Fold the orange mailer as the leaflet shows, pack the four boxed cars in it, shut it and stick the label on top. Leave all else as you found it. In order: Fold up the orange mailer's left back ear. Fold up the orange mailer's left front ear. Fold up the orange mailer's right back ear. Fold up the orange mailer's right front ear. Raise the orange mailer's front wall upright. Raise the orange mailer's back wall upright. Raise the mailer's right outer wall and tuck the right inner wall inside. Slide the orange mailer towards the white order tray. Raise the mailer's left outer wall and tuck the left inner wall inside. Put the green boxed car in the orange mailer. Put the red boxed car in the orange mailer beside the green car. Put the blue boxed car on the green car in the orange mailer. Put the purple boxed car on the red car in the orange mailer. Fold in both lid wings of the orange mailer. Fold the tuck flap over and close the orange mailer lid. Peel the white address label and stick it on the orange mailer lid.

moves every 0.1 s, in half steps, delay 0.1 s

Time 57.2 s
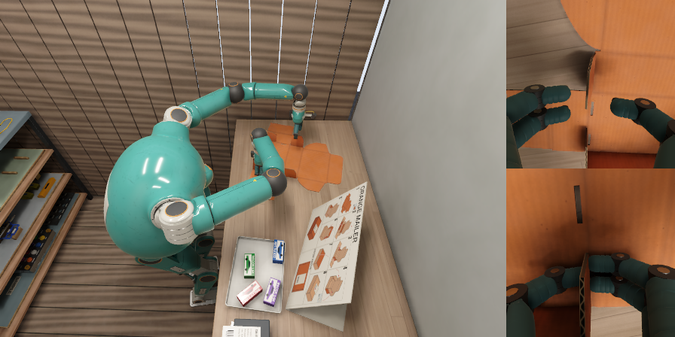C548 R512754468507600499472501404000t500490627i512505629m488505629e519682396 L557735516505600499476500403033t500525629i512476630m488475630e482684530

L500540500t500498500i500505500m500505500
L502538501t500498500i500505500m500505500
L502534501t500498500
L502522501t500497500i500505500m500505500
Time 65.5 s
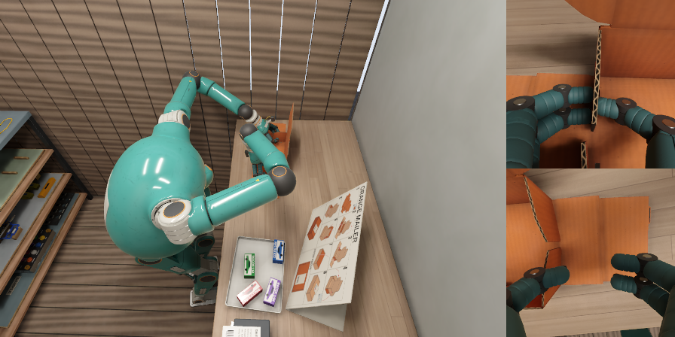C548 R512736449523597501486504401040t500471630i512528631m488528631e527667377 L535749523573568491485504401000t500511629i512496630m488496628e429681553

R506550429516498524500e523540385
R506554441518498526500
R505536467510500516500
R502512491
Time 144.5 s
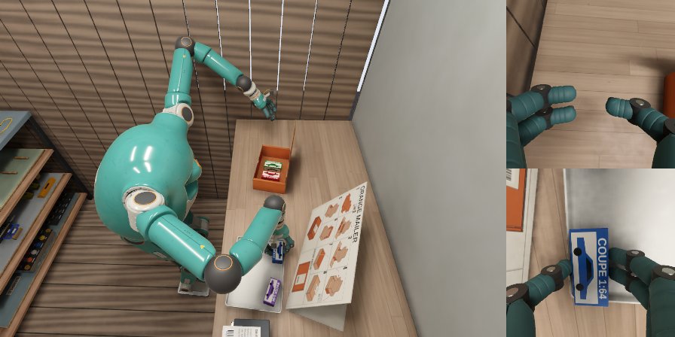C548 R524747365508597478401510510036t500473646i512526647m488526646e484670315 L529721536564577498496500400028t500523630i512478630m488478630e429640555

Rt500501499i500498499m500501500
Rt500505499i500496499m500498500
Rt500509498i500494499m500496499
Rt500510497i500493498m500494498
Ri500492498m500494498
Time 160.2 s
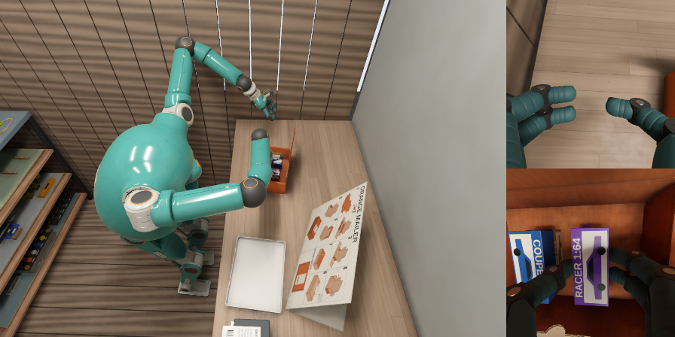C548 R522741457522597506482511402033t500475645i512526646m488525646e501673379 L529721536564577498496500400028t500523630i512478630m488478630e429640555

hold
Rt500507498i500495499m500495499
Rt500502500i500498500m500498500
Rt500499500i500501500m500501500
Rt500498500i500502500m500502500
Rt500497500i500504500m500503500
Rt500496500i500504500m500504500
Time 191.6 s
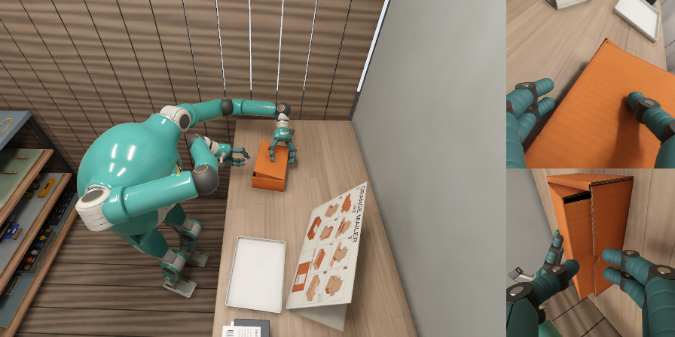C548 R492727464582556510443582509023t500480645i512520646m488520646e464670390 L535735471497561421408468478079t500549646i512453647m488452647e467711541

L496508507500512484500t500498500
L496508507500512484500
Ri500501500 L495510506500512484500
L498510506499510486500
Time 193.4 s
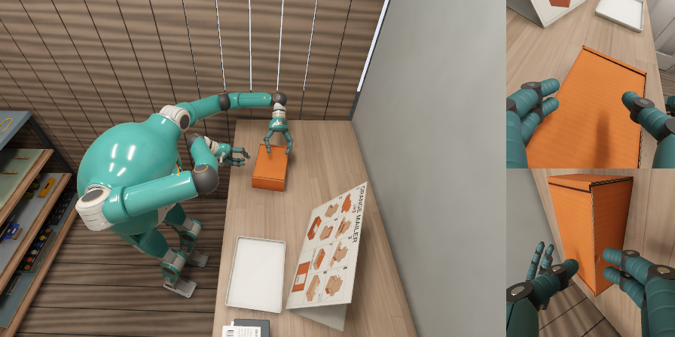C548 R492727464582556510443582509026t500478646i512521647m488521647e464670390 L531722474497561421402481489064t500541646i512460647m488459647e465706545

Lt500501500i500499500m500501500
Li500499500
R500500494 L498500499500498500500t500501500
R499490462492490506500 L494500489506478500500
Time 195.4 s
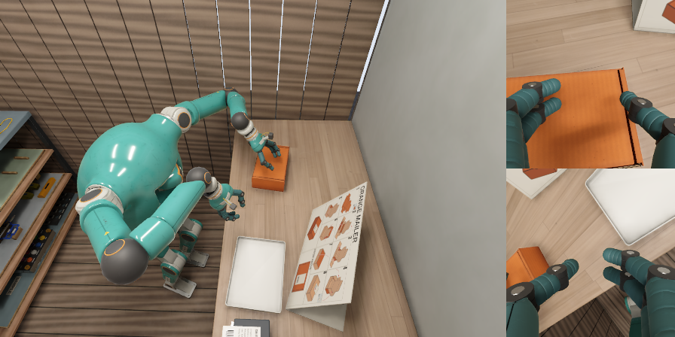C548 R488707380540591510442534426026t500478646i512521647m488521647e430641309 L525721458561576479467500406064t500541646i512460647m488460647e474696541

R497478400477474515500
R497476402477476515500
R495476401477476515500
R497478402477474515500e465498483
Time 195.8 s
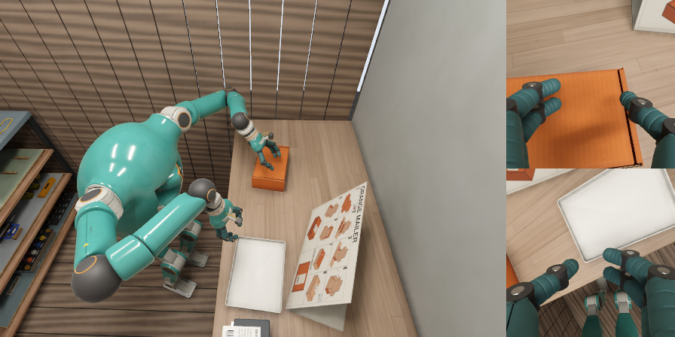C548 R486702358528596502454515412026t500478646i512521647m488521647e420642301 L525721458561576479467500406064t500541646i512460647m488460647e474696541

R497478400477474515500e469498487
R497482421481480513500e478496492
R500490460e493496499
hold
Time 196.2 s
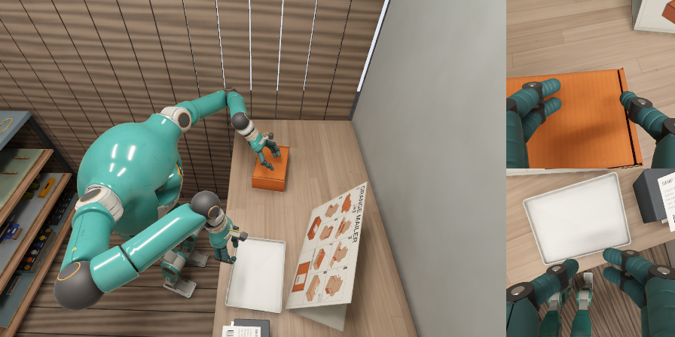C548 R486698342520598494467501406026t500478646i512521647m488521647e415642299 L525721458561576479467500406064t500541646i512460647m488460647e474696541

R500500500
hold
R500500500500498500500 B500500497
B498498486
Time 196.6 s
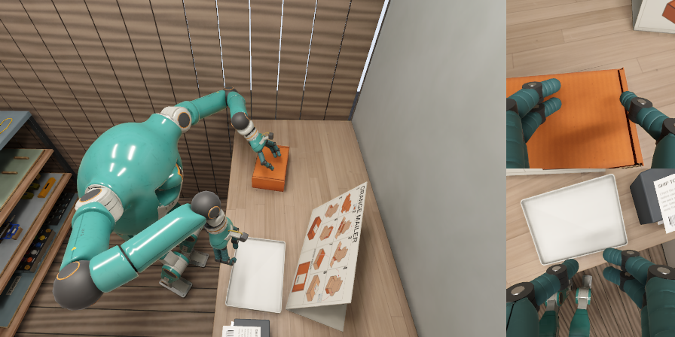C548 R485698341520598493467500406026t500478646i512521647m488521647e414642299 L525721457561576478466500406064t500541646i512460647m488460647e474696540

R500502500500500500500 B495495470
B492493455
R496500499 B490491443
B489491436
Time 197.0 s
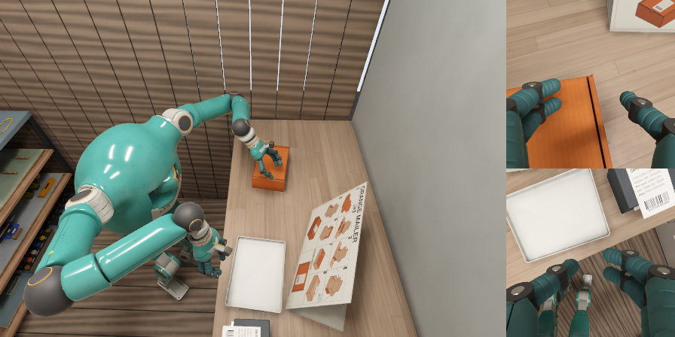C548 R470698329519598491455500411026t500478646i512521647m488521647e394642296 L524721438558576471455500411064t500541646i512460647m488460647e484696527

L500500500 B489490432
B489490434
B490491440
B491493451
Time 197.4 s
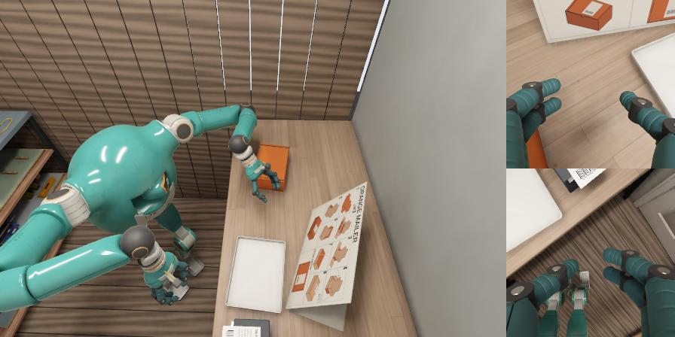C548 R442698312517598488438501421026t500478646i512521647m488521647e361642295 L517721409551576460438501421064t500541646i512460647m488460647e496696503

B494495465
B497497480
hold
hold
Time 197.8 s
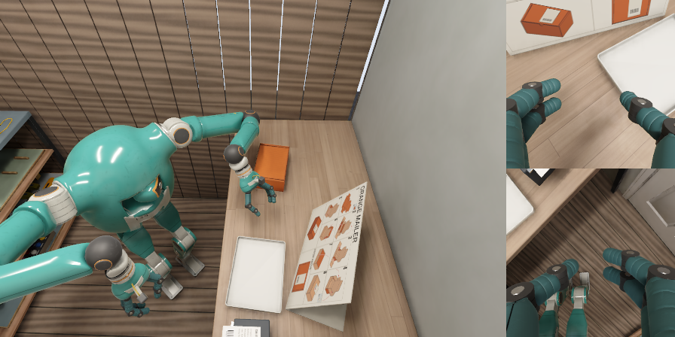C548 R431698308516598486433501426026t500478646i512521647m488521647e350642296 L513721399548576457433501426064t500541646i512460647m488460647e499696495

hold
hold
hold
hold
hold
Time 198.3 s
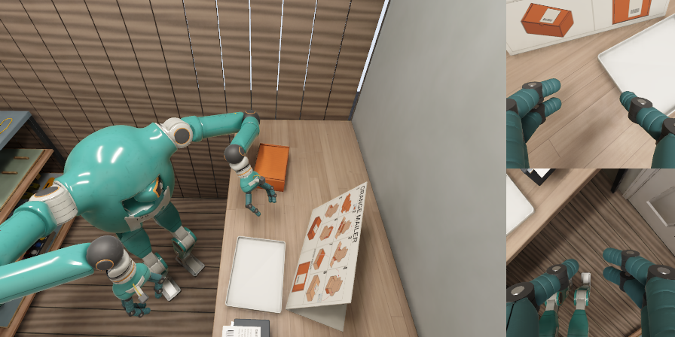C548 R432698308516598486433500426026t500478646i512521647m488521647e350642296 L513721399548576457433500426064t500541646i512460647m488460647e499696495

R522520487513508482500
R543540474527518465500
R550550469531522461500
R552548471531522458500
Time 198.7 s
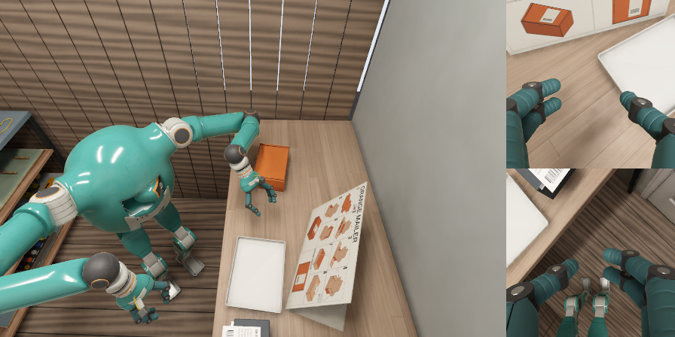C548 R440706304534594499428525435026t500478646i512521647m488521647e346648294 L513721399548576457433500426064t500541646i512460647m488460647e499696495

R552548471531522458500
R552548471531520458500
R550550472531520458500
R550552472531522458500e495544490
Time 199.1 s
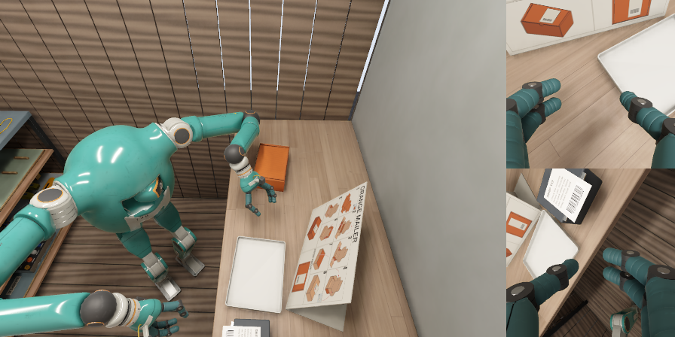C548 R453718298565575512434564460026t500478646i512521647m488521647e342658291 L513721399548576457433500426064t500541646i512460647m488460647e499696495

R552550473531522458500
R552550473531522458500
R552552473530520459500
R546548474528520461500
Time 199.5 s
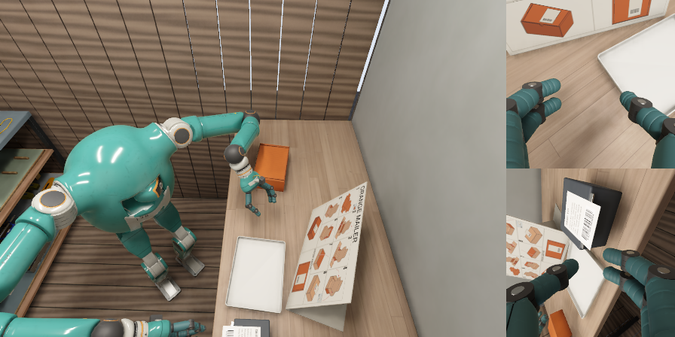C548 R465728292586548515453587487026t500478646i512521647m488521647e344673288 L513721399548576457433500426064t500541646i512460647m488460647e499696495

R527532481519514474500
R509512492506506490500e502528501
R503500500500502497500e503494500
Re500494500
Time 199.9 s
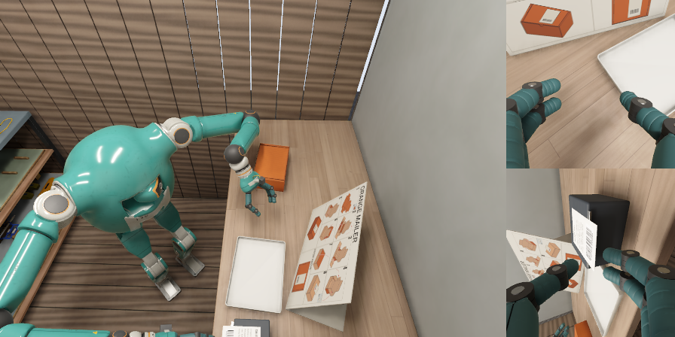C548 R468731291591541513460591494026t500478646i512521647m488521647e344683288 L513721399548576457433500426064t500541646i512460647m488460647e499696495

hold
hold
R521512503
R543524505
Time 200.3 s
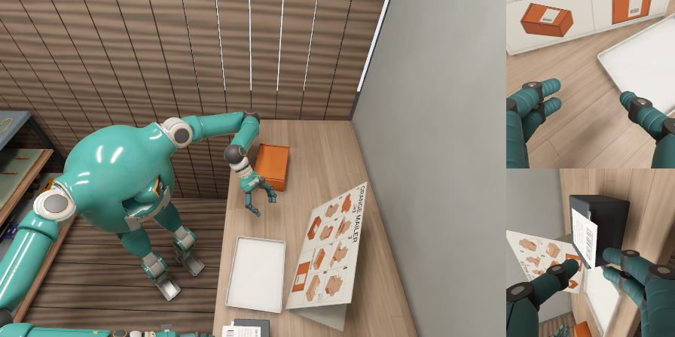C548 R470732291591540513460591494026t500478646i512521647m488521647e346684288 L513721399548576457433500426064t500541646i512460647m488460647e499696495

R550524506502502501500
R546516502
R541508498
R535506499
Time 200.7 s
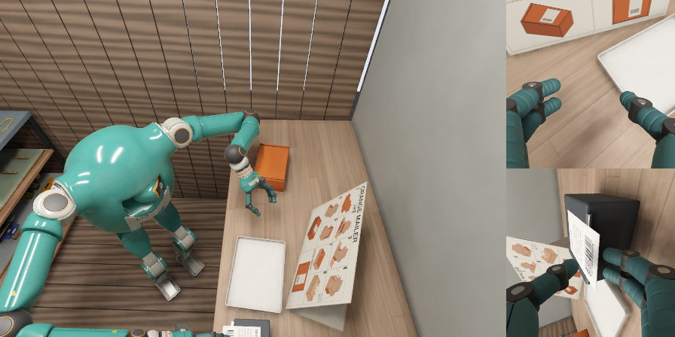C548 R481736291590541513459591495026t500478646i512521647m488521647e356687289 L513721399548576457433500426064t500541646i512460647m488460647e499696495

R523500498
hold
R500500500
hold
hold
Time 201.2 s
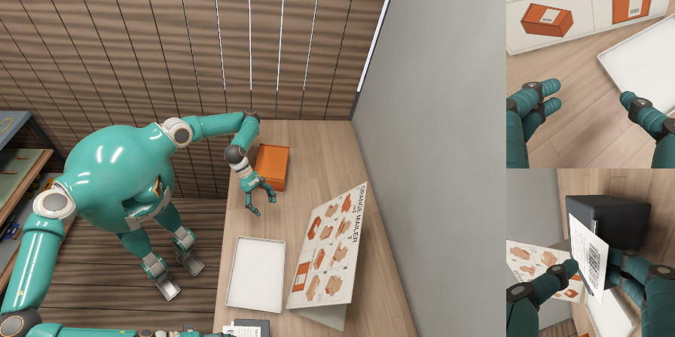C548 R483736291590541512459591495026t500478646i512521647m488521647e359688289 L513721399548576457433500426064t500541646i512460647m488460647e499696495

hold
Rt500505500i500495500m500494500
hold
Rt500506500i500495500m500494500
Rt500505500i500495500m500494500
Rt500505500i500495500m500494500
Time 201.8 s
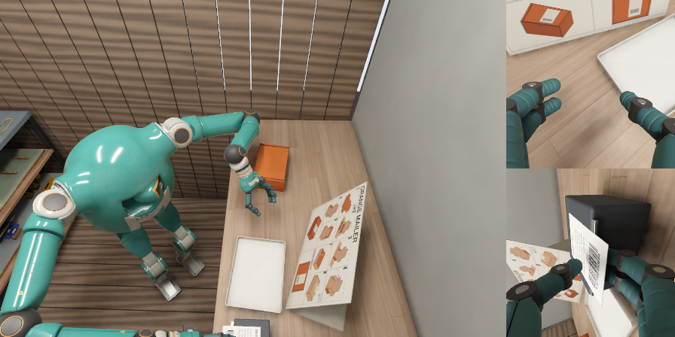C548 R483736291590541512459591495015t500484646i512516647m488515647e359688289 L513721399548576457433500426064t500541646i512460647m488460647e499696495

Rt500505500i500494500m500494500
Rt500505500i500494500m500493500
Rt500505500i500493499m500493499
Rt500505500i500492499m500498499
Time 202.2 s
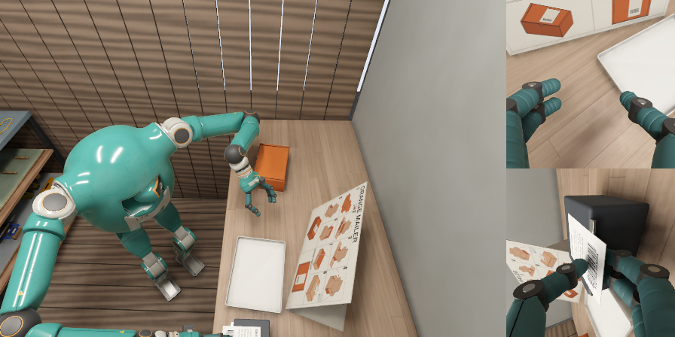C548 R482736291590541512459591495004t500490646i512513648m488509648e359687289 L513721399548576457433500426064t500541646i512460647m488460647e499696495

Rt500502500i500492499
Rt500500499i500491499m500500499
Rt500504498i500494497m500495498
Rt500507497i500492496m500493498
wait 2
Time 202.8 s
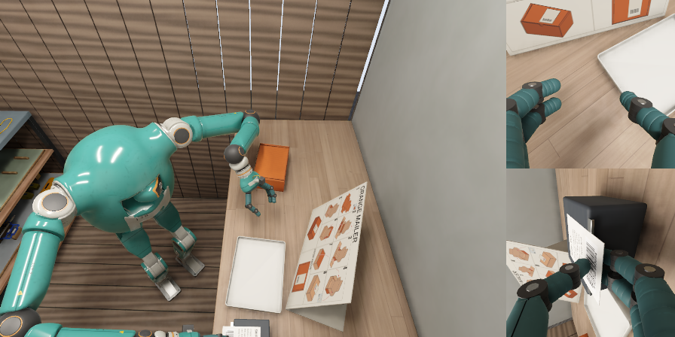C548 R482736291590541512459591495000t500493645i512511648m488508647e359687289 L513721399548576457433500426064t500541646i512460647m488460647e499696495

R500482503
R496466502i500494498
R490446502i500492497m500491496
R485430503i500488495
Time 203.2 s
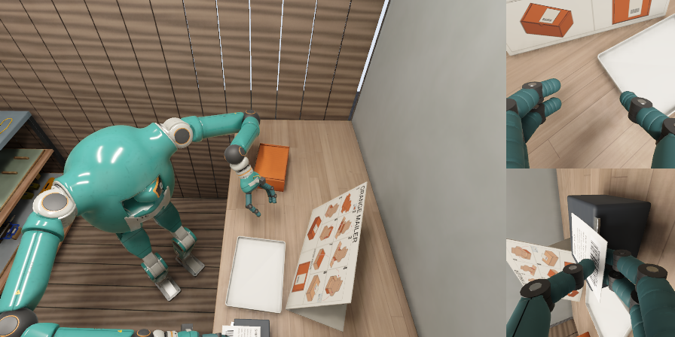C548 R481731291590542512459591495000t500497644i512517650m488509648e357682288 L514721399548576457433500426064t500541646i512460647m488460647e499696495

R482426503t500502499i500486495m500492497
R477444502t500505498i500494498m500494498
R486468501t500507497i500497499m500492497
R494490500t500506497i500498499m500492496
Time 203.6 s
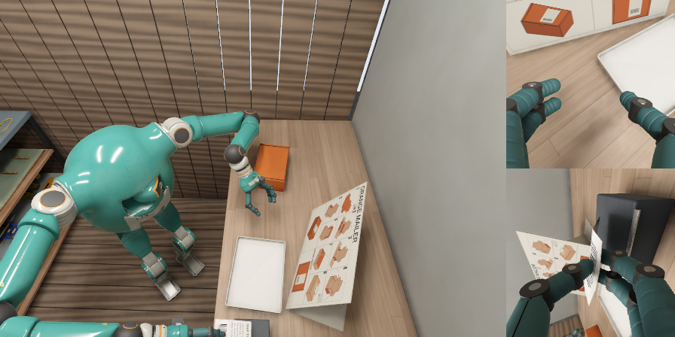C548 R477718292590541512459591495000t500496644i512512648m488506647e353671288 L513721399548576457433500426064t500541646i512460647m488460647e499696495

hold
hold
Rm500493497
hold
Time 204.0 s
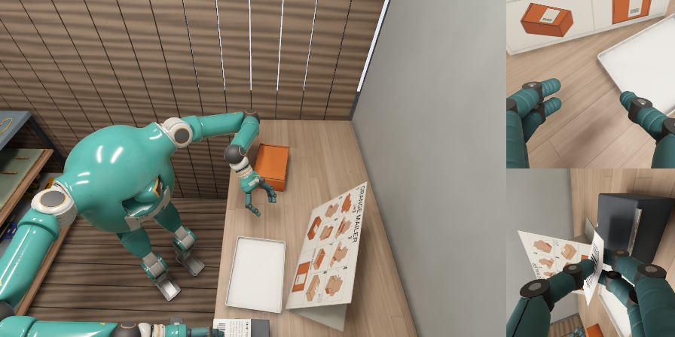C548 R477718292590541512459591495000t500496644i512513648m488506647e353671288 L513721399548576457433500426064t500541646i512460647m488460647e499696495

hold
R501500498
hold
hold
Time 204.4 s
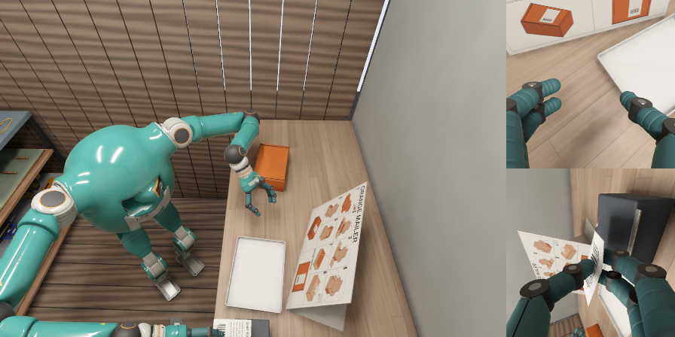C548 R477718291590541512459591495000t500496644i512513648m488506647e353672288 L513721399548576457433500426064t500541646i512460647m488460647e499696495

hold
R473486513486490517500 L509496508494520510500
R447472525473480535500 L518490513487540521500e461482572
R434462528469478539500t500507497i500496499m500492496 L520482517483548525500e462500560
R434472525469478542500t500508496 L521484515483548525500e473520535
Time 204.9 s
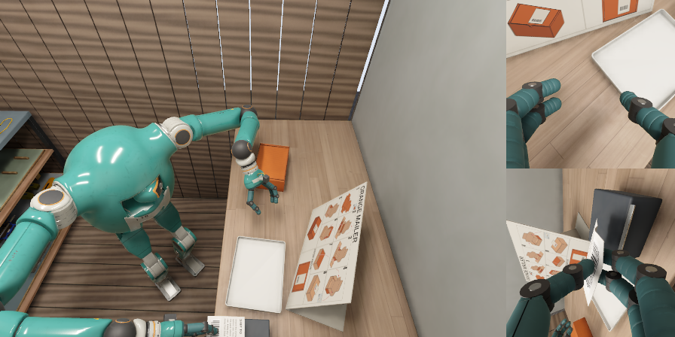C548 R467713296579560514444579476000t500496644i512513648m488506647e350656291 L516720401526578443418486444064t500541646i512460647m488460647e493694506

R436470522469478542500t500509495i500495498m500491495 L524484512483548525500e487532510
R437470525469480542500t500509495i500494498m500490495 L522488511485548524500
R437470527469480542500 L519488511483548523500
R436468529468478544500 L518486510483550523500
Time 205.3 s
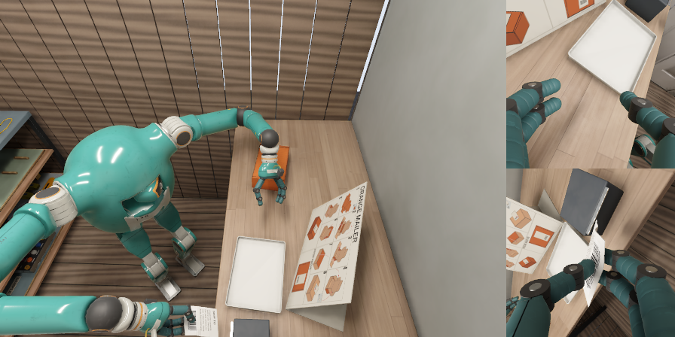C548 R452707300554584507430550450000t500497643i512513648m488506646e347645295 L520717404488572432409465479064t500541646i512460647m488460647e492701504

R437470527469476542500 L519488508485550524500
R437472527469478542500 L519490508486546522500
R437472530469478542500 L512494505491528513500
R442474527472480539500
